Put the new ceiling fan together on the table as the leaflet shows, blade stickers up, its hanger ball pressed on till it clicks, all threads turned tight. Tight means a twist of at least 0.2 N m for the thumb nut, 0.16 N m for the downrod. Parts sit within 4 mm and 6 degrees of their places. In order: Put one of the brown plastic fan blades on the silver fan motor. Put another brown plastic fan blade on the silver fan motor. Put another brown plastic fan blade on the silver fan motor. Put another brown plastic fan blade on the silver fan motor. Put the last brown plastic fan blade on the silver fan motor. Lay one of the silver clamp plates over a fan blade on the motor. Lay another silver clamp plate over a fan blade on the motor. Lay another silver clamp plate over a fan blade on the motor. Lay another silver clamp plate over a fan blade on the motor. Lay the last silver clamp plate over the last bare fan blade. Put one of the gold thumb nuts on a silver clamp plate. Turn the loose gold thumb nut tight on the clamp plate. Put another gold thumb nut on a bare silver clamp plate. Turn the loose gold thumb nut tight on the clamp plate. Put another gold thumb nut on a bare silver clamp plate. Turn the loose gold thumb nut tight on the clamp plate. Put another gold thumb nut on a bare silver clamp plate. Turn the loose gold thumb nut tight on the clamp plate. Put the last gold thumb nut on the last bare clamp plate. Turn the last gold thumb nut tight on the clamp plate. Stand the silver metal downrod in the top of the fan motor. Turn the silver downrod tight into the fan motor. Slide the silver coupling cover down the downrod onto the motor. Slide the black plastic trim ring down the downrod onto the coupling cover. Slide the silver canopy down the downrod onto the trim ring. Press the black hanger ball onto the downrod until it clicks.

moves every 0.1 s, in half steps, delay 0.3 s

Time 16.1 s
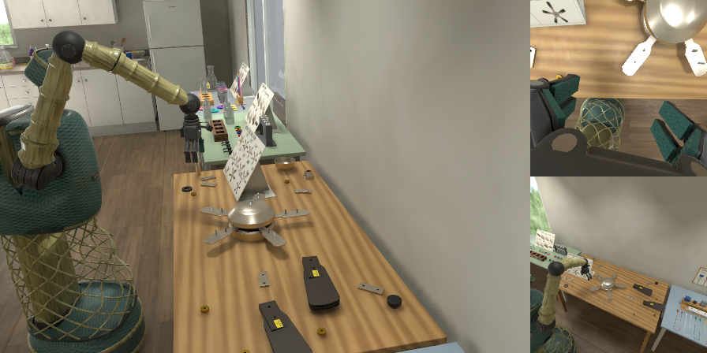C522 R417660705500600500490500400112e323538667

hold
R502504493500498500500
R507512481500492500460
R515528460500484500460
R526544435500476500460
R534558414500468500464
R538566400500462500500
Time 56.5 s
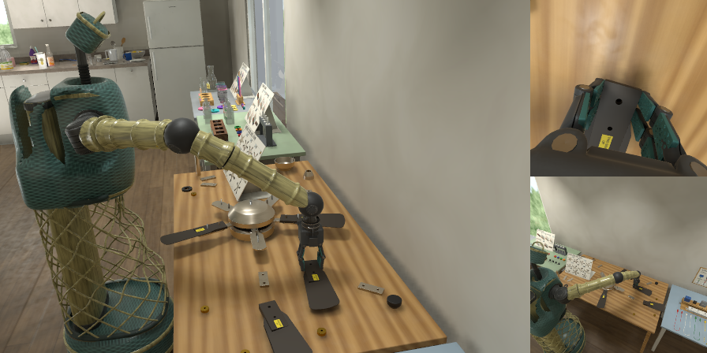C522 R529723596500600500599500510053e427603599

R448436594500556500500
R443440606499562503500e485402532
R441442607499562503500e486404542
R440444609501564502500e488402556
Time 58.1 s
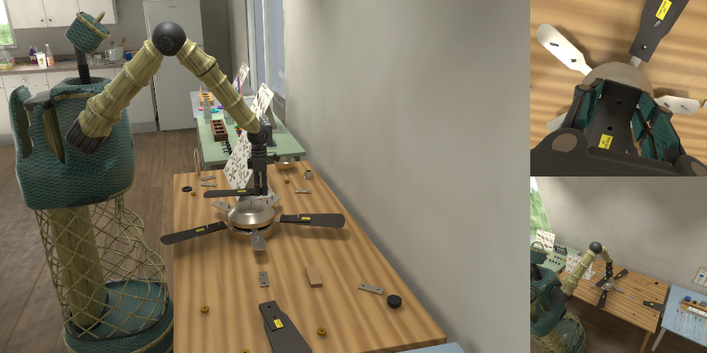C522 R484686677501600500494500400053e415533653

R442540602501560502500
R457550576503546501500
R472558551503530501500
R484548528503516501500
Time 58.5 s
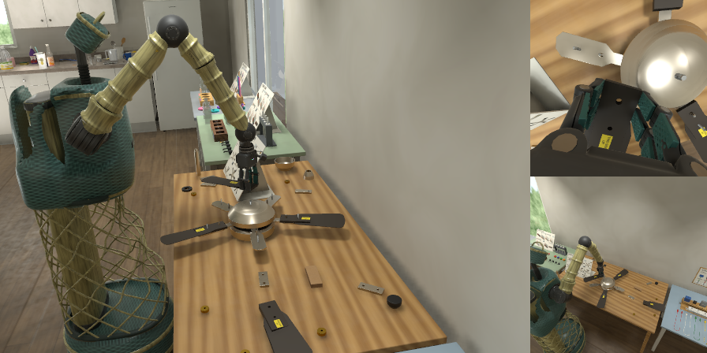C522 R471691701500600499446500416053e413529683

R490530516500508500500
R495512510500504500500
hold
hold
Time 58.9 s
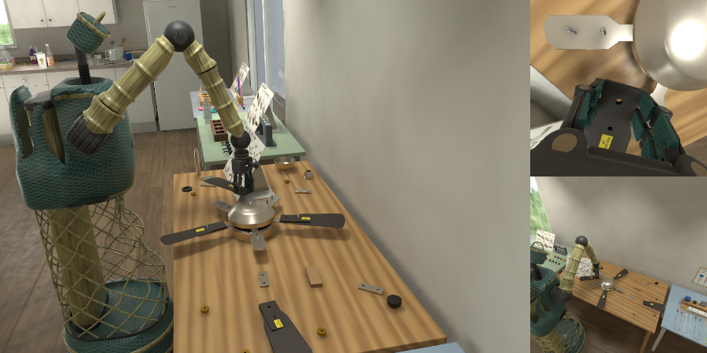C522 R466702711500600500430500429053e415535699

hold
hold
R489498493
R476500483
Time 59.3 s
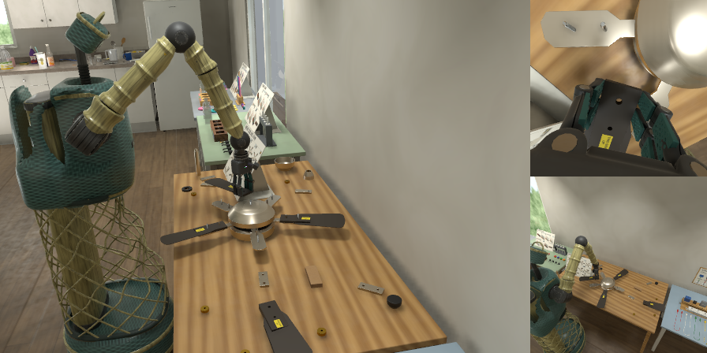C522 R465703712500600500429500430053e416536700

R458502465
R443504451503500501500
R439504448
R448504454
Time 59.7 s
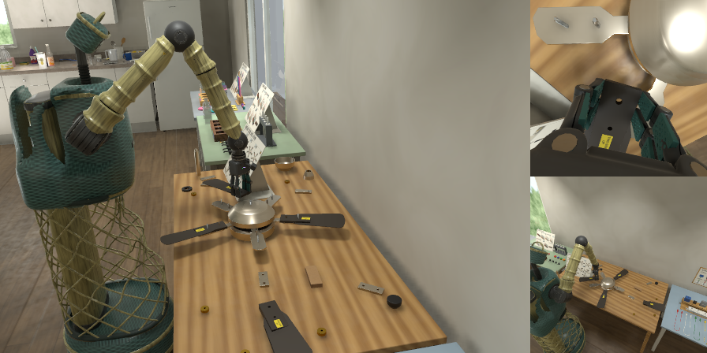C522 R462703709500600500429500429053e415535699

R466506471
R481510487
R492508496
hold
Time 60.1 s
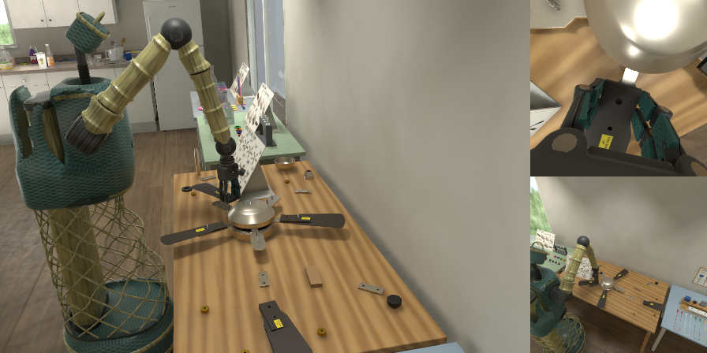C522 R450704699500600501429501429053e414532691

hold
hold
R501500502
R503506501
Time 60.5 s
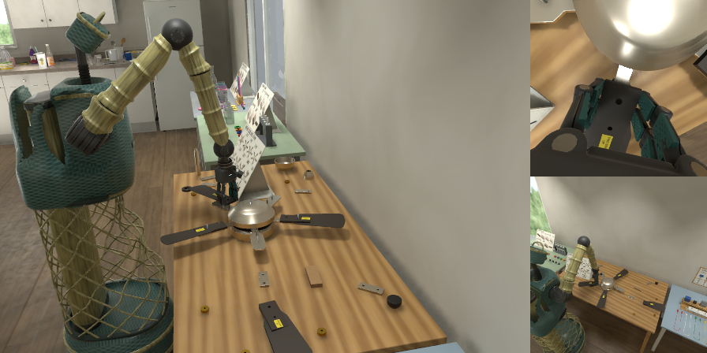C522 R449706698500600501429500430053e415533691

R502510499
R500510500
R500510500
R498510501
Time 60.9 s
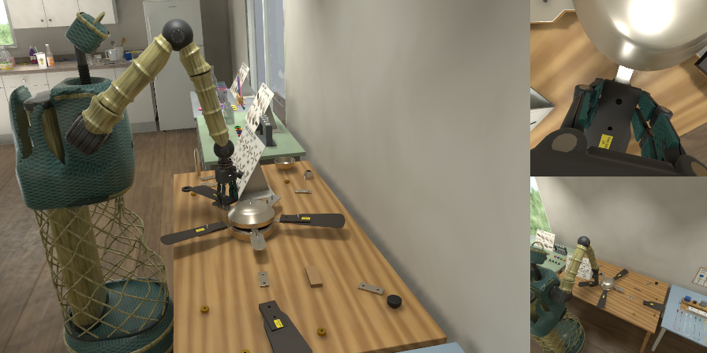C522 R449707698500600501429500430053e415533691

R500510500
R500510500
R500510500
R500510500
